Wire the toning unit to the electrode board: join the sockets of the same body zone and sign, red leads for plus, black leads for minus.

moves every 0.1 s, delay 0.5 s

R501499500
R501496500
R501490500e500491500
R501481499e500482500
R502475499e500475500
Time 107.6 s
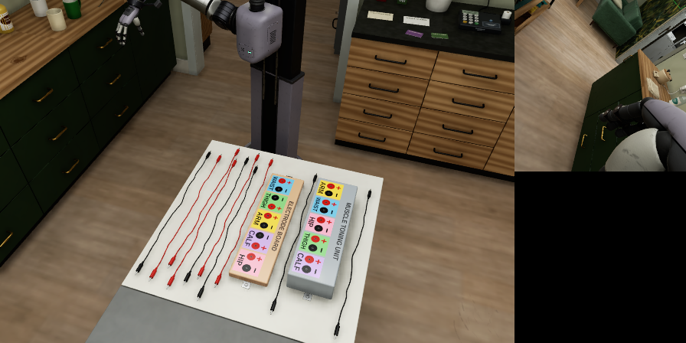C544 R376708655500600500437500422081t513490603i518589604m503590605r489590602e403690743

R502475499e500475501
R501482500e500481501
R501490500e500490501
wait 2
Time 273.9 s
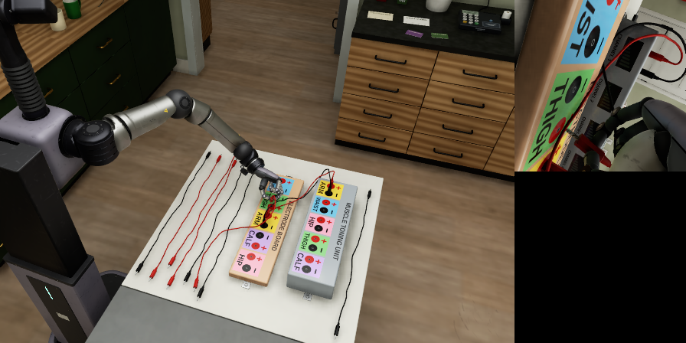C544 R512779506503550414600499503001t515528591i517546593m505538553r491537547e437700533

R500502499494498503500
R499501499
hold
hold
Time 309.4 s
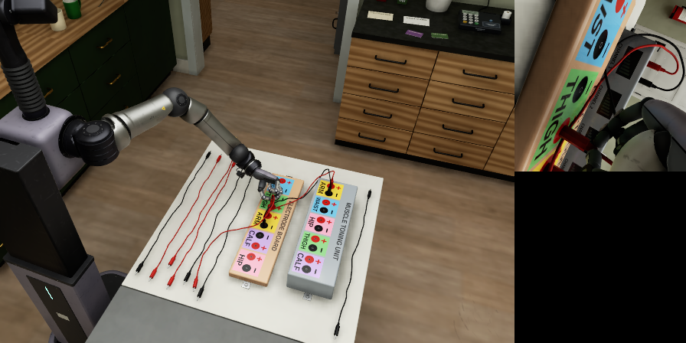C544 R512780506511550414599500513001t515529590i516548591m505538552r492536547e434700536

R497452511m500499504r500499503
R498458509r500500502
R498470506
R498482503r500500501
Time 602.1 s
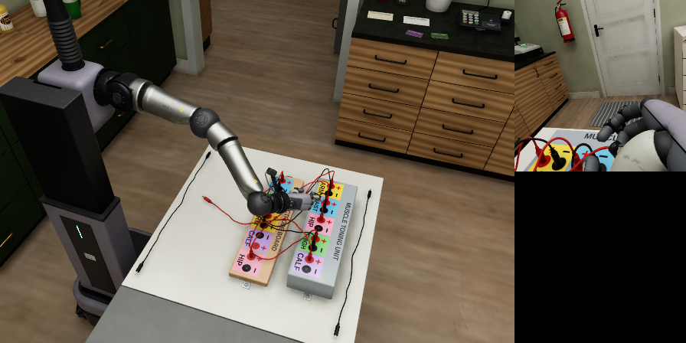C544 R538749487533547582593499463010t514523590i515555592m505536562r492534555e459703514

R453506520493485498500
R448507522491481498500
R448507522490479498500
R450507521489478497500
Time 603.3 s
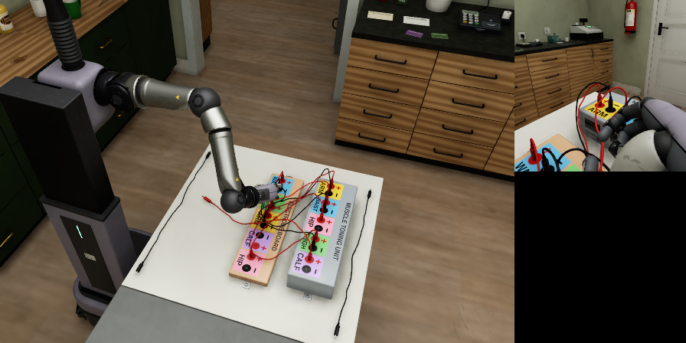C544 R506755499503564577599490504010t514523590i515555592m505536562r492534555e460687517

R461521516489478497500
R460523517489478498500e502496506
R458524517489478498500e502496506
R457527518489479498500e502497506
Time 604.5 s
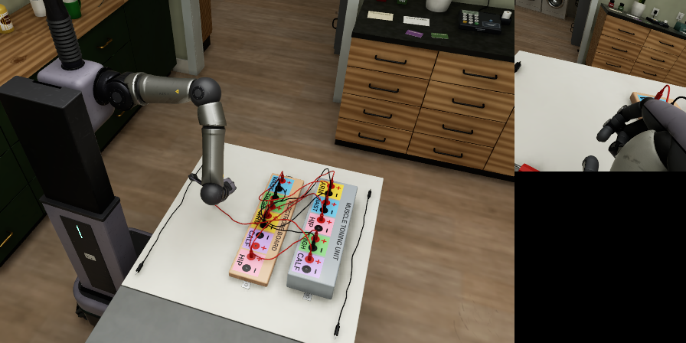C544 R465777513467587536571498570010t514523590i515555592m505536562r492534555e461681520

hold
hold
hold
hold
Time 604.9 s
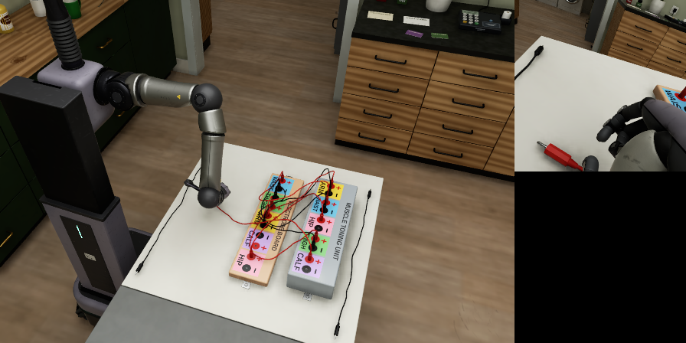C544 R461785514465588531567500575010t514523590i515555592m505536562r492534555e461685520

hold
R500500500
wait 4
R493505506
R487510510
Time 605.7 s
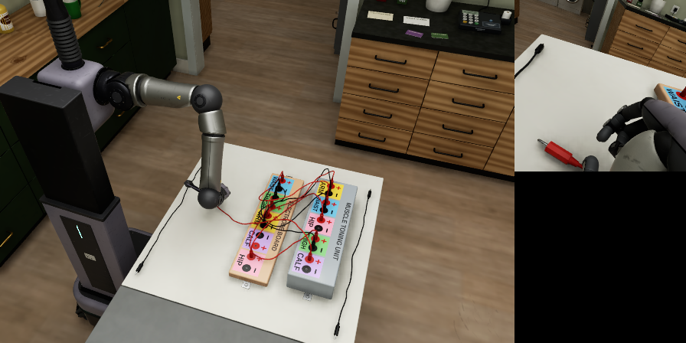C544 R461786514465588531566500575010t514523590i515555592m505536562r492534555e461686519

R484515513
R485516512
R489515509
R492513506
R496511503
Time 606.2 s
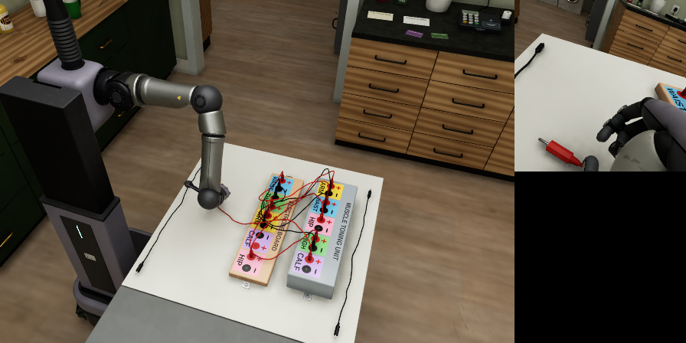C544 R460787515465588531566500575010t514523590i515555592m505536562r492534555e461686519

R498508502
R499505501
hold
hold
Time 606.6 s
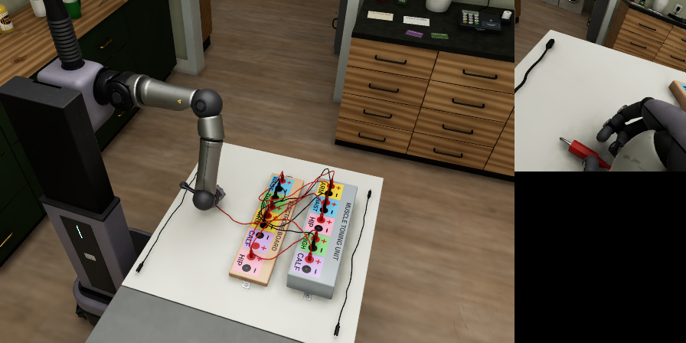C544 R456792518465588531566500575010t514523590i515555592m505536562r492534555e461689519

hold
Rt500504500i500495500
hold
Rt500504500i500495500
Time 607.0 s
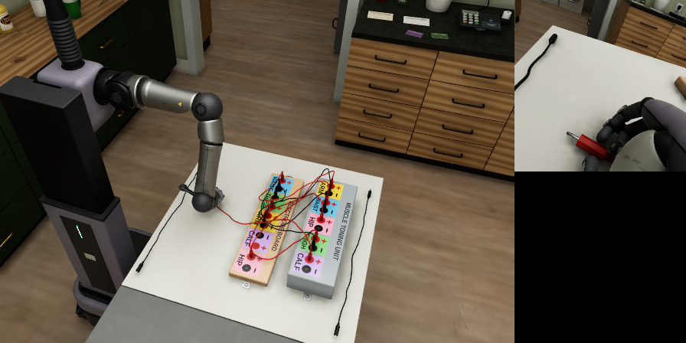C544 R455795518465588531567500575010t514523590i515555592m505536562r492534555e461692518

Ri500495500
Rt500502500i501495500
Rt500498500i500499500
Rt501507495i502491494m500500499r500500499
Rt503517489i504483487m500500497r500500498
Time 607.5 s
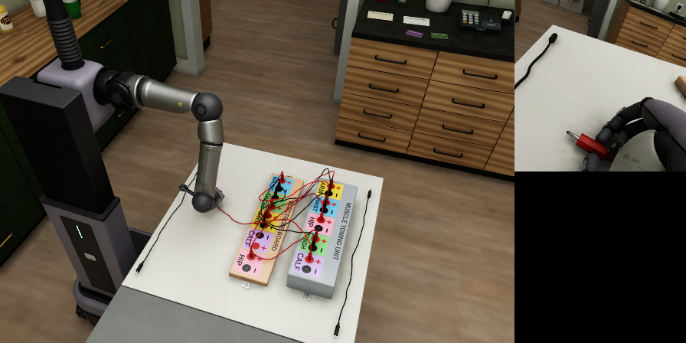C544 R455795518465588531566500575005t514526590i515551592m505536562r492534555e461692518

Rt503523484i505479482r500500497
Rt503522485i505480484m500500497
Rt503524484i505478483m500500497r500500498
Rt503520488i505481486r500500498
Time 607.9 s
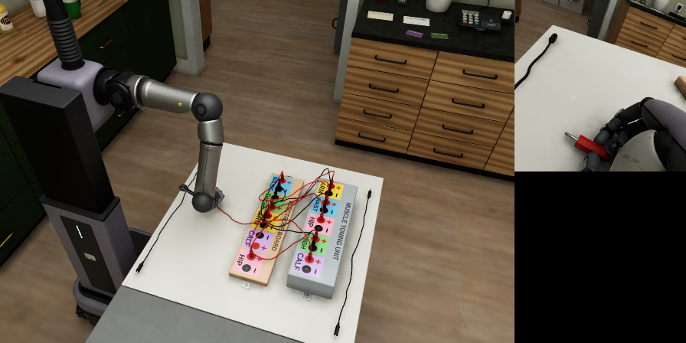C544 R455795518465588531566500575003t514527591i515549592m505536562r492534555e461692518

Rt502516491i504484489m500500497r500500498
Rt502512493i503488492r500500498
Rt501511494i502489493m500500498r500500498
Rm500500498r500501498
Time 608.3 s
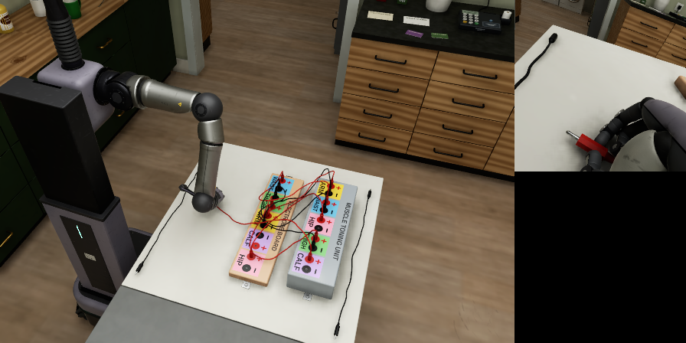C544 R455795518465588531566500575000t515529589i515547591m505536559r492534552e461692518

R499498501
R499491501
R500482500m500501499r500501499
R502470495498501499500
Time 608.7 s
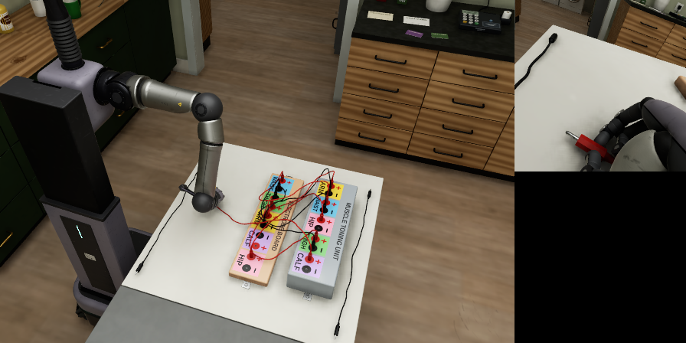C544 R455795518465588531566500575000t515529590i515547592m505537555r492534550e461692518

R504463489496502498500
R508462479491504495500e497465509
R511467470486507493500e497468511
R513472465482508492500t504512494r500501499e496471511
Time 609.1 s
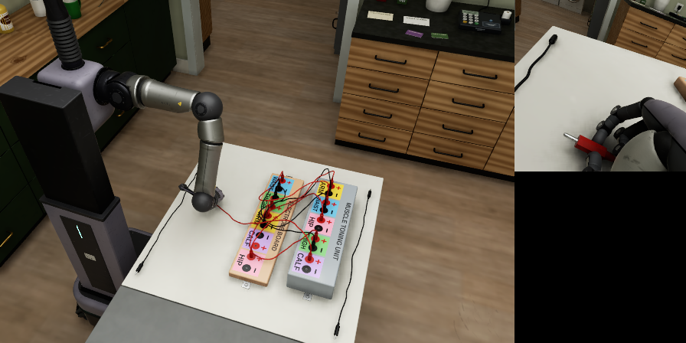C544 R455794518465588531566500575001t514528590i518547591m505537554r492535548e461691518

R513476465480509491500e496474511
R512478467479510491500
R511479468479510490500
R511480470479510490500
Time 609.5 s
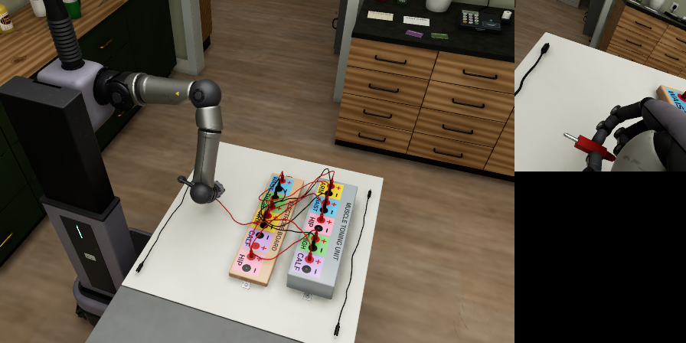C544 R457783513469591527569502573001t513528590i518547591m505538553r492535547e461682520

R510481471479510490500
R510481472479510490500
R510482473479510490500
R511483474479510491500
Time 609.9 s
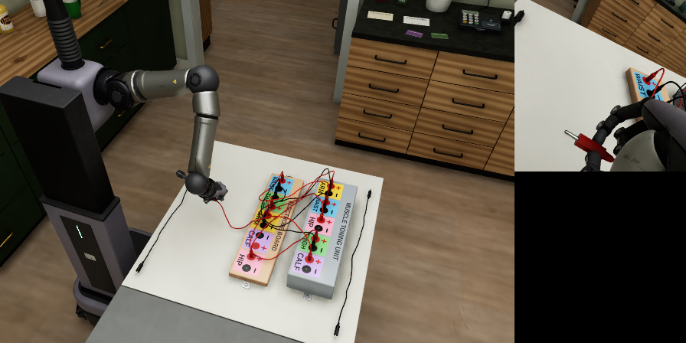C544 R462775501480598508576510564001t515528590i518547591m505538553r492536546e459673523

R512483474478510491500e496488513
R514484475478509491500e498492514
R516485475478509490500e500496513
R519487477479510490500e502499512
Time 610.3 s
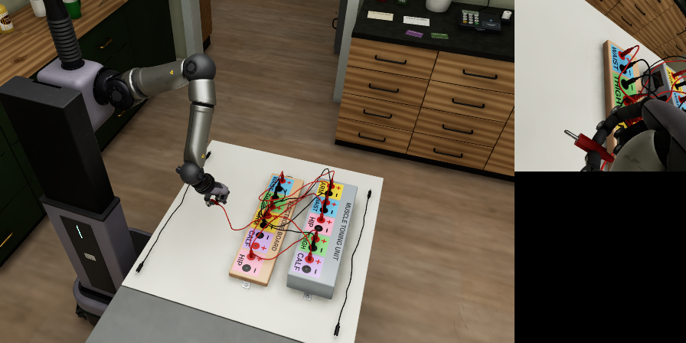C544 R466769491491599487584514552001t515528590i518547591m505538553r492536546e457665527

R521489477479510490500e504502512
R525491479479510490500e506507513
R528493480478510490500t504512494i500489494e508512514
R532496482478510490500e510517515
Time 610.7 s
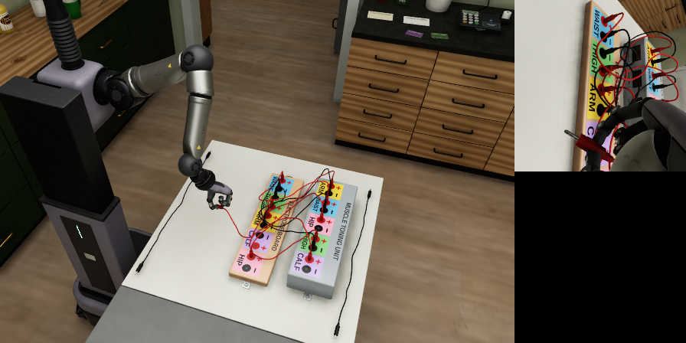C544 R471764481498593464591516538001t515528590i518547591m505538553r492536546e456661531

R534500483479510490500e512522513
R536507484479510490500t502514492i503488493e514529510
R535514485480510490500t502517490i504485490e515536506
R529522488482509492500t502519488i504483488e514540500
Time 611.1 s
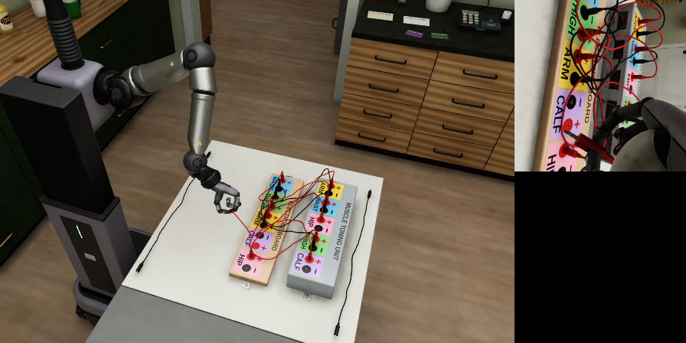C544 R478760473503582443596513525001t515528590i518547591m505538553r492536546e457661535

R522527491486507493500t502521486i505481486e511538493
R513528494491505495500t502522484i505479483e507531487
R507525496495503497500t502523483i506478482e504524485
R503517498e502515490
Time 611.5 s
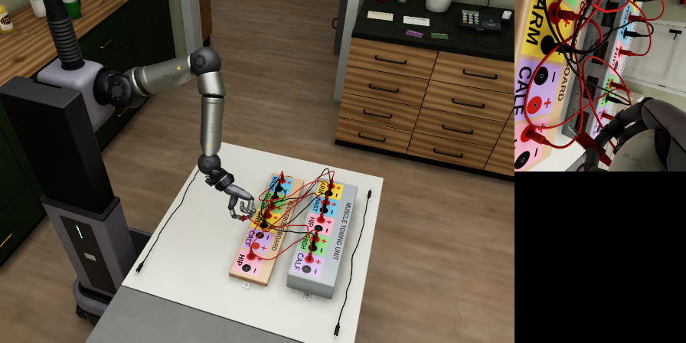C544 R490761467504566425599507512001t517529590i515547592m505538553r492536546e460667539

hold
Rt500524483i506476480
R500500501
hold
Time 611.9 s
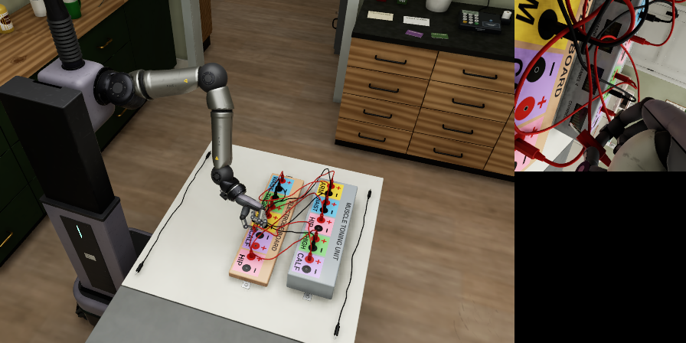C544 R497769464503554416600501504000t518530590i515547592m505538553r492536546e464679538

hold
hold
hold
hold
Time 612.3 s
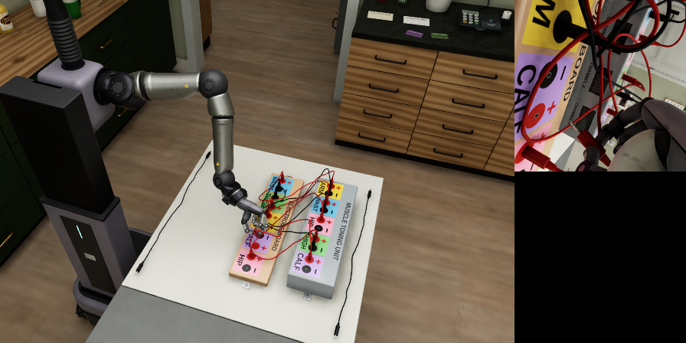C544 R498772463502553415600500503000t518530590i515547592m505538553r492536546e465683535

hold
hold
R501503500499499504500
R503507498498498508500
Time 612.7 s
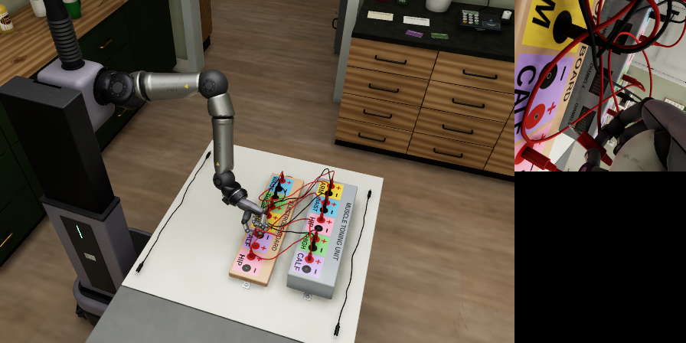C544 R498772463503553415600500503000t516530590i515547592m505538553r492536546e465683535

R504511497498497512500
R504513496498497515500e500506492
R504513497498497515500e499504490
R503512498498497514500e499504492
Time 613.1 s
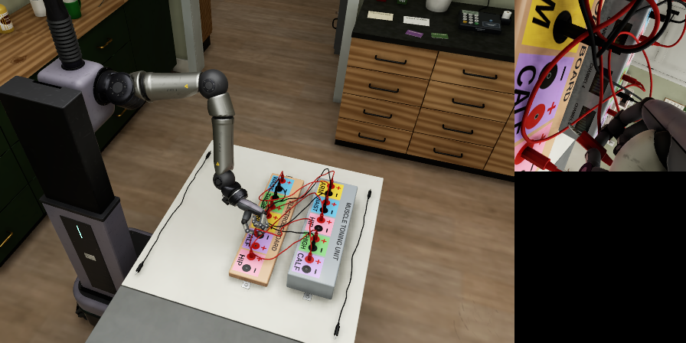C544 R498772463502553415600500503000t516530590i515547592m505538553r492536546e465683535

R501510499499497511500e500506495
R501508500499498508500
hold
hold
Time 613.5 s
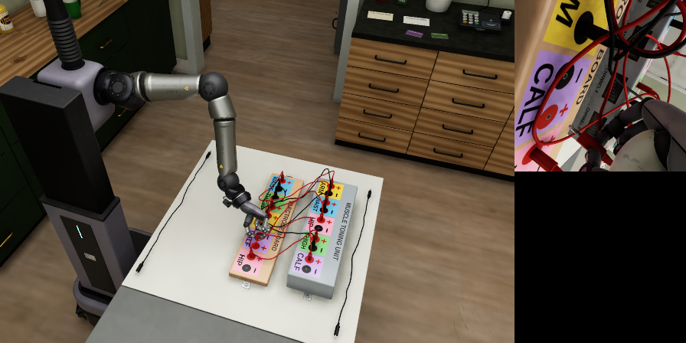C544 R499776462498551414599514506000t516530590i515547592m505538553r492536546e465685534

hold
hold
hold
R499499501
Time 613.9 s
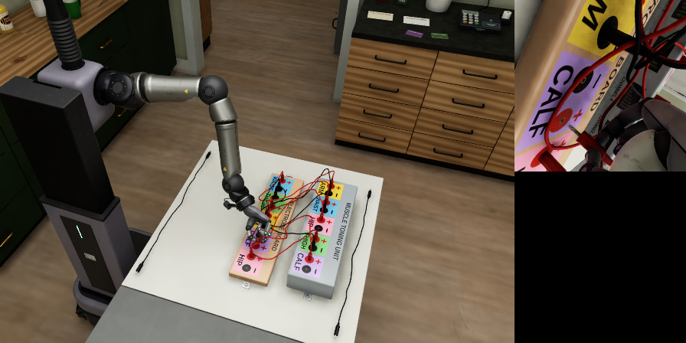C544 R500780461494550413596526508000t516530590i515547592m505538553r492536546e465686532

R499499501499500500500
R499500501497500498500
R499500501494500495500
R498501501491500492500e499508490
R498501500490500491500
R498501501490500491500
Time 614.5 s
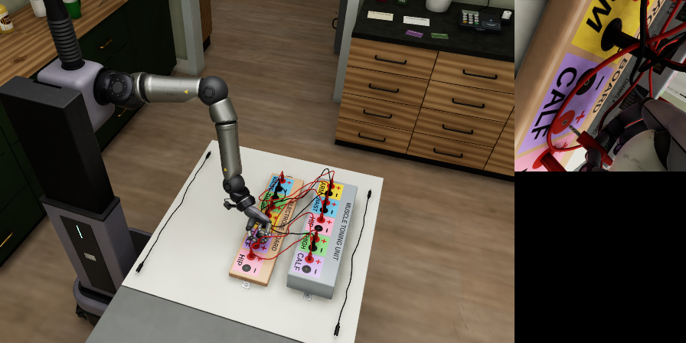C544 R500780461494549413596527508000t516530590i515547592m505538553r492536546e465687532

R498501501491500492500
R498502501
R498504502497500497500
hold
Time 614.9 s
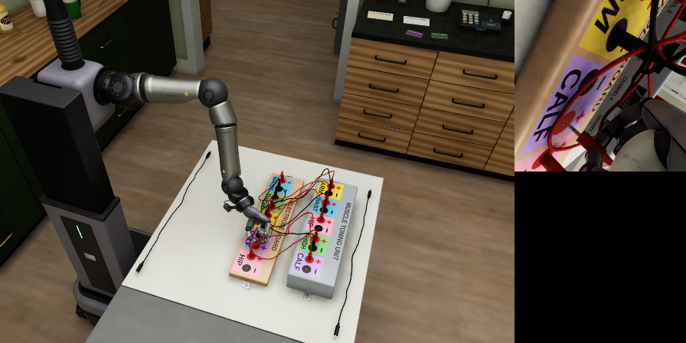C544 R500780461497544410597522507000t516530590i515547592m505538553r492536546e465688531

hold
hold
hold
R499500501503500502500
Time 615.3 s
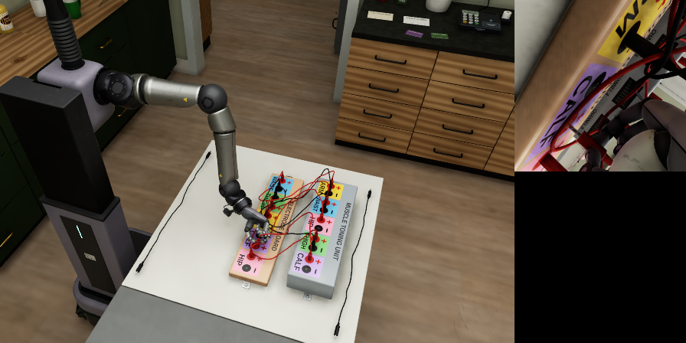C544 R500781461500536407599514505000t516530590i515547592m505538553r492536546e464691528

R499497501506500504500
R499497500510500507500
R498498500513500508500
R498499500510500506500
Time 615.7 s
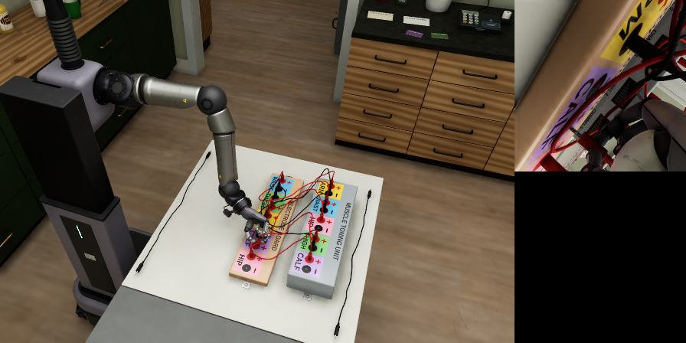C544 R500781461500535406599513505000t515530590i515547592m505538553r492536546e464692527

R497501501506501504500
R498502502
R499502502
hold
